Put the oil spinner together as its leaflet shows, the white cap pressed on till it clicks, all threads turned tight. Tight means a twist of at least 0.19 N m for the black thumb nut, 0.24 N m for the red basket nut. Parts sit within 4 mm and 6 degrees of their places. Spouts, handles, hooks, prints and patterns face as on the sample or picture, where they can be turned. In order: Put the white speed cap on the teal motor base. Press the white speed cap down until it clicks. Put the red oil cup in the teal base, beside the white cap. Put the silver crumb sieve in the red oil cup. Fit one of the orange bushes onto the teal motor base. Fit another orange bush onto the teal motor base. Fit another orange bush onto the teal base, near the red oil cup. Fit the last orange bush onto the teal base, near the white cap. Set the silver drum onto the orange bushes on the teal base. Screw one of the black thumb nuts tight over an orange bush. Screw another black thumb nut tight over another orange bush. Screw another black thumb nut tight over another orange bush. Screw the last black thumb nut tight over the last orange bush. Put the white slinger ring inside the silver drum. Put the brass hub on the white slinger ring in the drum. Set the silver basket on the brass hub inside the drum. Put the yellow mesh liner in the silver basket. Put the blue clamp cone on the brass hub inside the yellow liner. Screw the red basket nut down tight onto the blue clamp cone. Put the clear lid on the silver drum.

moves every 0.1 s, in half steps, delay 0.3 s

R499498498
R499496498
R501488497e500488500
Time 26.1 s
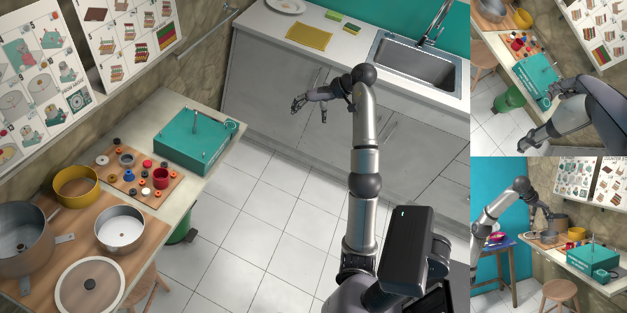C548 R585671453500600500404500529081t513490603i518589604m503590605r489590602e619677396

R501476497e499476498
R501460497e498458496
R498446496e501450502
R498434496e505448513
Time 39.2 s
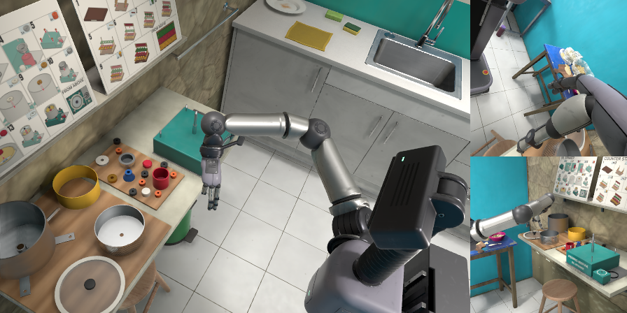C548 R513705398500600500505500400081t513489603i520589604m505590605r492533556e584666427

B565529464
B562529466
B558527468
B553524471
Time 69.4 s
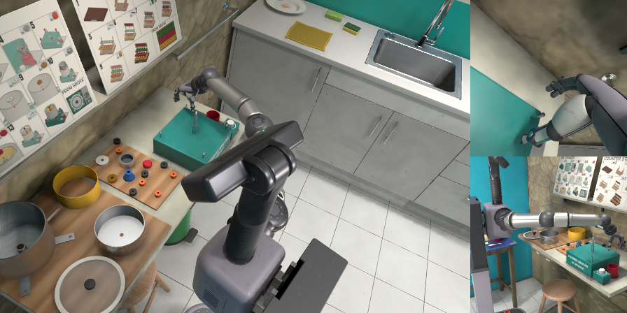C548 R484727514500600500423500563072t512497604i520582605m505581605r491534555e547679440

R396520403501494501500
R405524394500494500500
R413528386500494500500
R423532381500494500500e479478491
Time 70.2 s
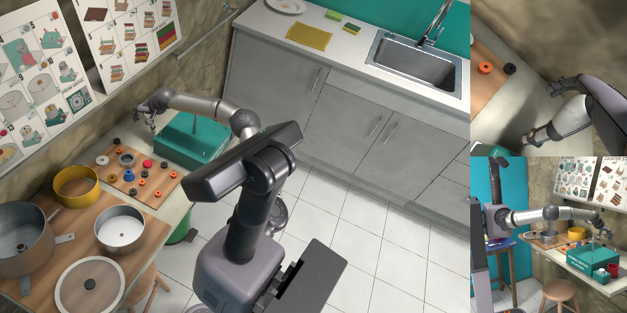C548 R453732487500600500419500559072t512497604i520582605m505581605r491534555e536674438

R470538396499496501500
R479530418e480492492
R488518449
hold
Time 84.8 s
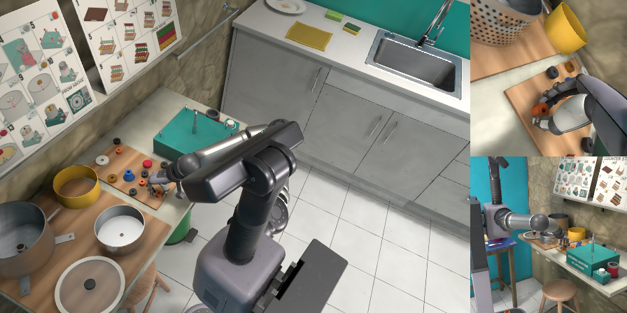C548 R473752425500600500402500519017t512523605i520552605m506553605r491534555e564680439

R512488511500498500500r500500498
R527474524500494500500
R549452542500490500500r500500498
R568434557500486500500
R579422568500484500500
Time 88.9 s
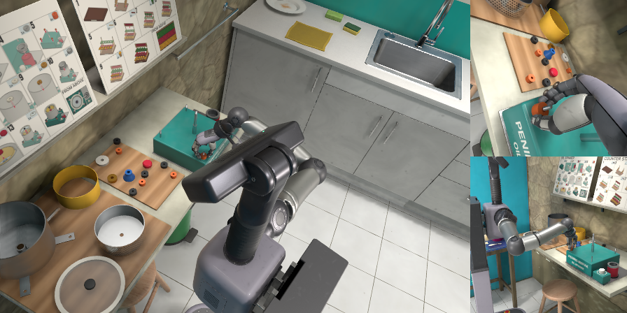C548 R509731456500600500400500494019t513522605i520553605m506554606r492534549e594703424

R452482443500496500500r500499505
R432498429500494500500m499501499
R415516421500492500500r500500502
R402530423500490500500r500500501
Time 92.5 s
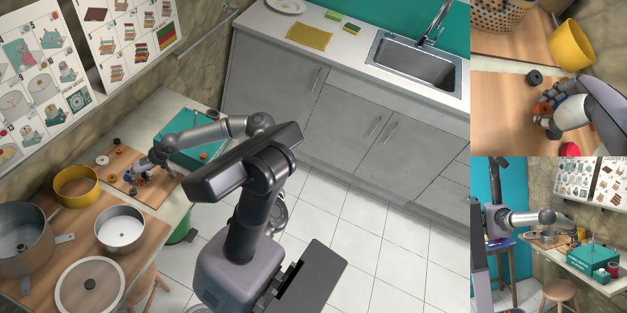C548 R458752436500600500402500481016t512525604i520552606m505555605r492534552e548676440

R523410589500534500500e542484494
R526410600500538500500e539486494
R528414607500542500500e528486494
R529420611500542500500i499495498
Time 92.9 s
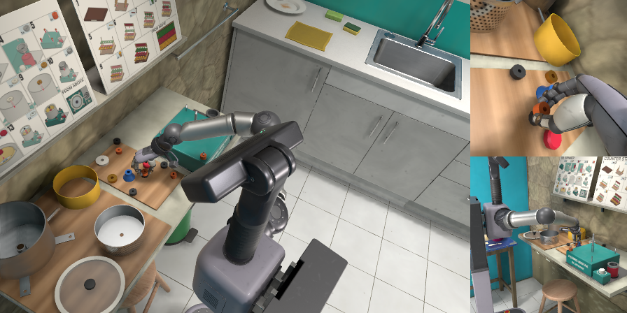C548 R460745441500600500401500488016t512525604i520552606m505554605r491535550e552674439

R529428611500544500500r500501499
R527438601501538499500m500497499
R521450582501532499500t501508499
R515464556501522499500
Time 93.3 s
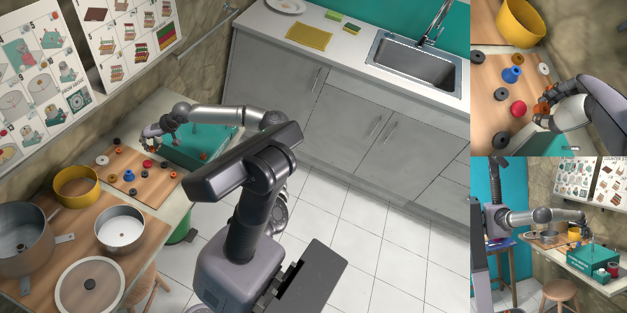C548 R464731457500600500400500509015t512525604i520552606m505554605r491535550e558671438

Rt501508498
R504490513
hold
hold
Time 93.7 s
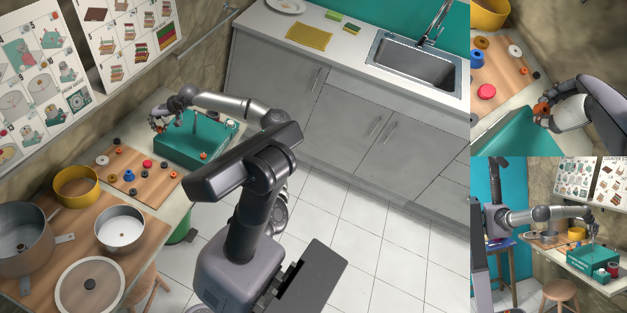C548 R468721474500600500405500530015t512525605i520552606m505554605r491536549e558669438

hold
hold
hold
hold
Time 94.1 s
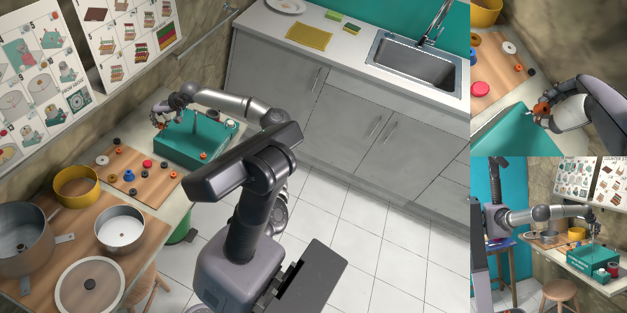C548 R469720476500600500405500532015t512525605i520552606m505554605r491536549e558669437

R499500496
hold
hold
R500498497
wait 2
R500502494
R501510493499500501500
R501522493
R500532494
R500542497
R499546499
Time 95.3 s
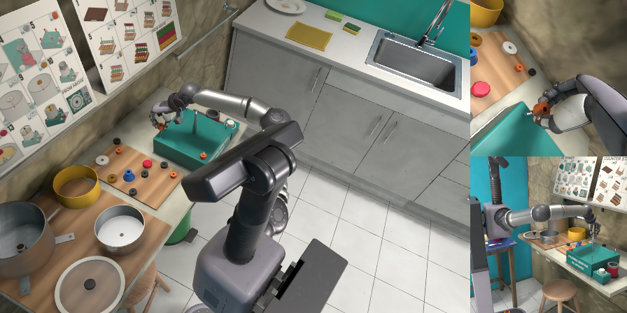C548 R469720476500600500405500532015t512525605i520552606m505554605r491536549e558669437

R500546497
R500538497
hold
R500510497
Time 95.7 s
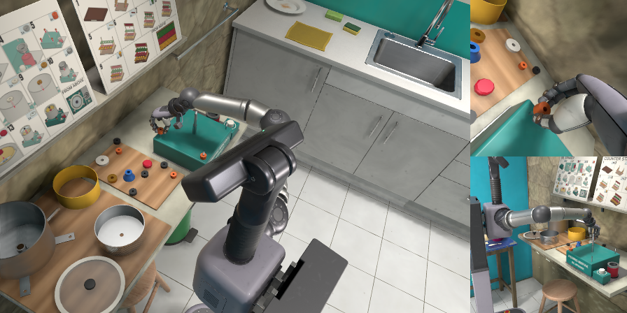C548 R469727475500600499405500532015t512525604i520552606m505554605r491536549e558671438

hold
hold
hold
Rt501506499i500496499
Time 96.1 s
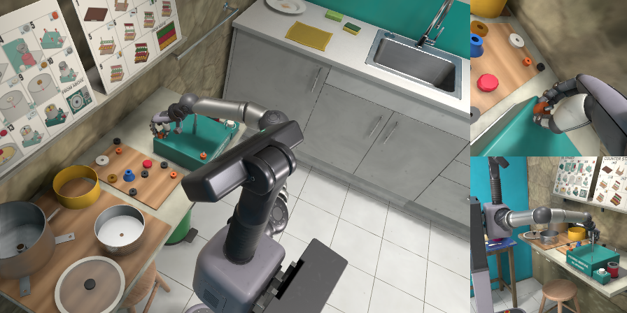C548 R469731475500600499405500532015t512525604i520552606m505554605r491536549e557672438

R500496497t500502500i500499500m500499500
Rt500499500i500501500m500501500
R499492496t500498500i499502500m500502500
R497482492t500497500i500503500m500504500
R491472486501502501500t500496500i500504500m500505500
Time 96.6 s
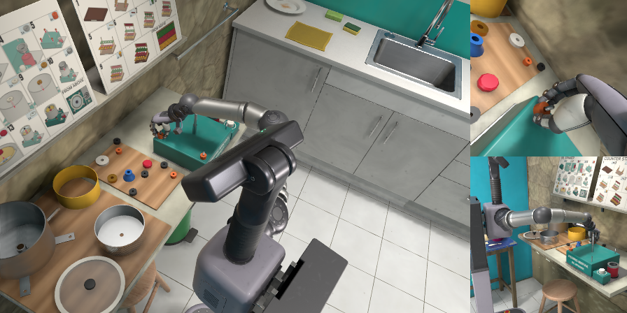C548 R469732475500600499405500532016t512525605i520552606m505555605r491536549e557672438

R481468473t500492500i500511500m500508500r500499503e497488497
R467470462500504500500i500509500m500505500r500499504e489482495
R450484451500506500500t501495500m500503500r500499504e467480496
R434502445500508500500r500499504
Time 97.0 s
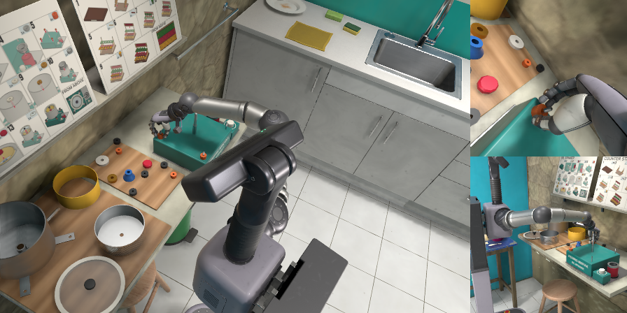C548 R468730474499600499405500532022t512522605i520555606m505558605r491536549e557671438

R417524448501510499500
R404540458501510499500
R395554477500510500500r500500501
R391564495500510500500
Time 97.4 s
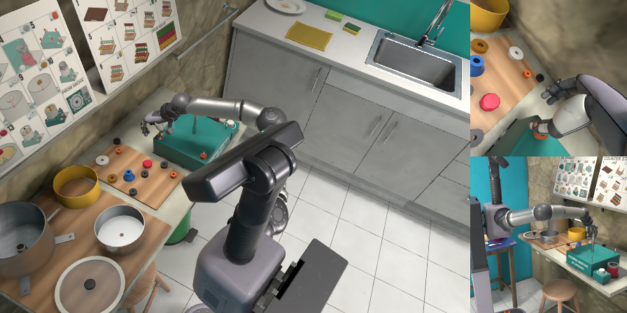C548 R462727468499600500406499535036t512515605i520564606m505563605r492534553e553668438

R397568515500510500500
R407566527501508501500
R426556528501506501500
R447544526501504501500
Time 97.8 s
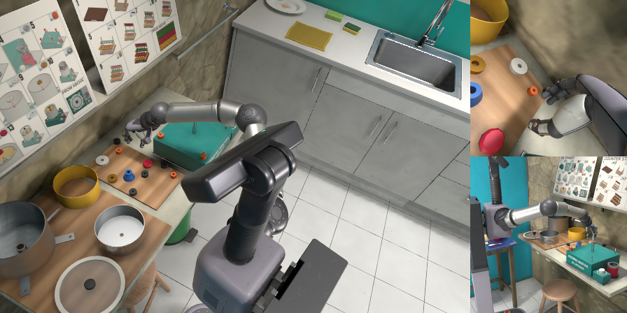C548 R446734464500600500408500540036t513515605i520564606m505564605r492534555e536667436

R469528515
R485512507501502501500
hold
hold
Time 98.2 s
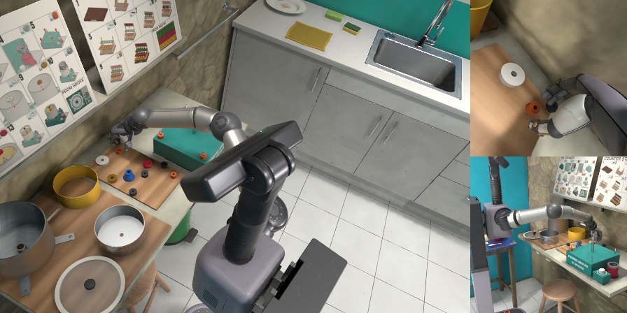C548 R433744468500600500410500544036t513515605i520564606m505564605r492534555e521676434

R501498499
hold
hold
hold
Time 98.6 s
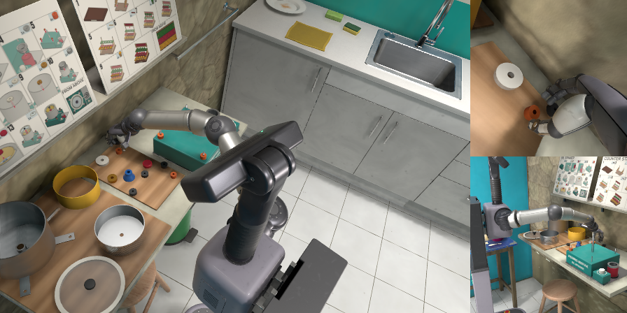C548 R431746469500600500410500544036t513515605i520564606m505564605r492534555e518678433

R501496499
hold
R501496499
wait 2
R500508497t500505500i500494500m500496500
R500520497t500506500m500495500
R500530497t500506500i500493500m500495500
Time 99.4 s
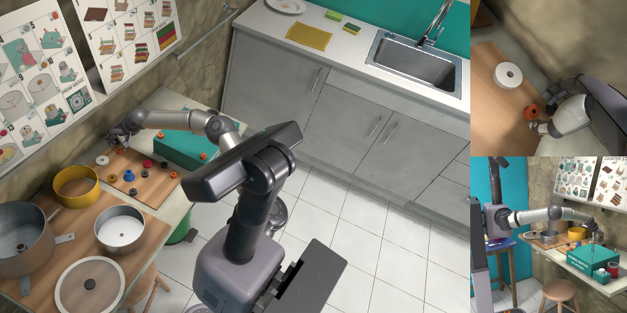C548 R431746470500600500410500544036t513515605i520564606m505564605r492534555e518678433

R500532497t500505500i500493500m500495500
R500524497t500505500i500493500m500495500
Rt500505500i500493500m500495500
Rt500505500i500493500m500495500
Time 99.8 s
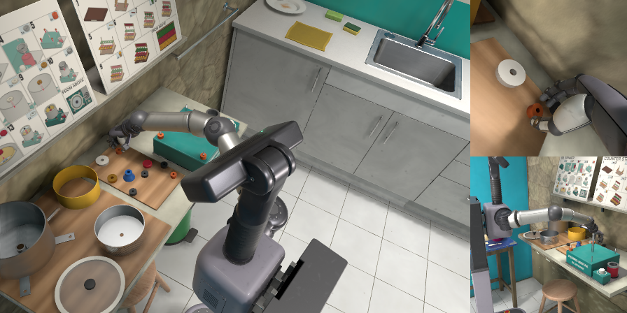C548 R431749469500600500410500544025t513521605i520557606m505559605r492534555e518679433

Rt500501500i500498499m500495500
Rt500505498i499496498m500498499
Rt501510497i499495498m500498498r500500498
hold
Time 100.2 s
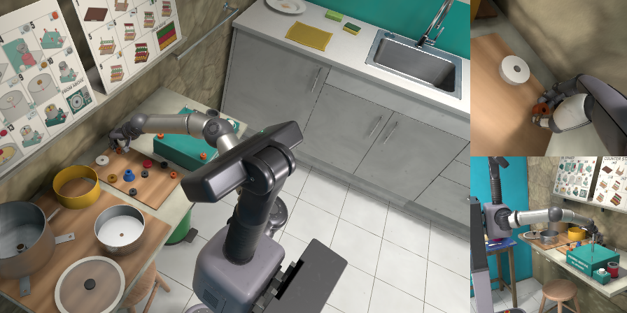C548 R431751469500600500410500544016t513524605i521551607m505554606r492534555e517681433

Rm500497499r500500497
hold
Rr500500498
hold
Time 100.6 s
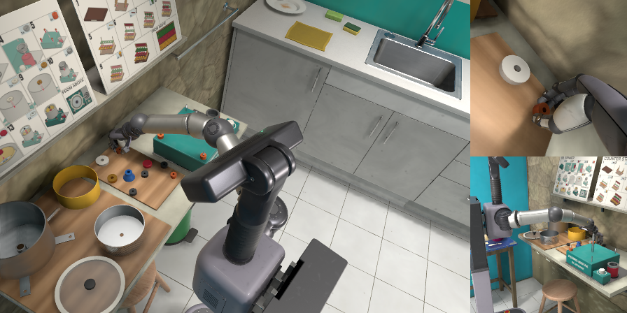C548 R431751469500600500410500544015t513525605i521550606m505554605r492534554e517681433

Rr500500498
R500500497
hold
Rr500501498
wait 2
R514492508500502500500e514500508
R532480522500504500500e530494515
R557466544500508500500e554486522
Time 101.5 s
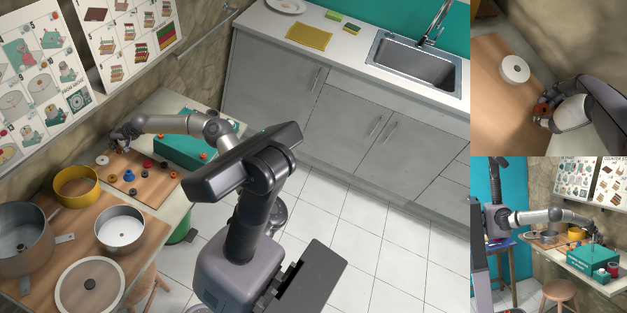C548 R431751469500600500410500544015t513525605i521550606m505553605r492535549e517681433

R578450561500510500500
R593442573500512500500
R602438579500514500500
R606436583500514500500
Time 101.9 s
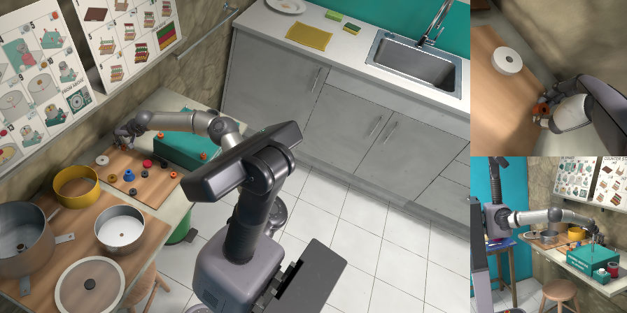C548 R437749474500600500412500547015t513525605i521550606m505553605r492535549e521680435

R606436583500514500500
R608438584500514500500
R609438583500514500500
R609440583500514500500e558500506
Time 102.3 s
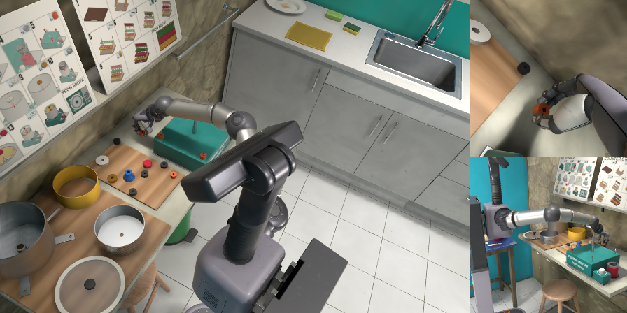C548 R452739487500600500415500553015t513525605i521550606m505553605r492535549e533676438

R608440584500514500500e548506505
R606442583501514499500
R602446579501514499500
R586454566501512499500
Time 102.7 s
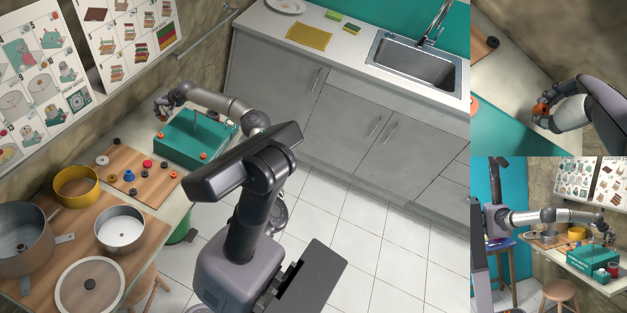C548 R469730500499600500419499559015t513525605i521550606m505553605r492535549e544675439

R567464551500508500500
R542476532
hold
hold
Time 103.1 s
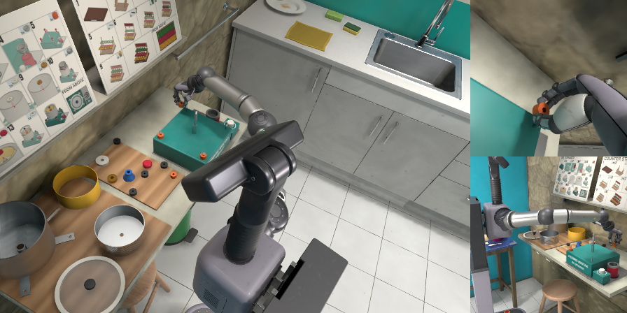C548 R483723512500600500424499564015t513525605i521550606m505553605r492535549e549675440

hold
hold
R499504496
R499510496
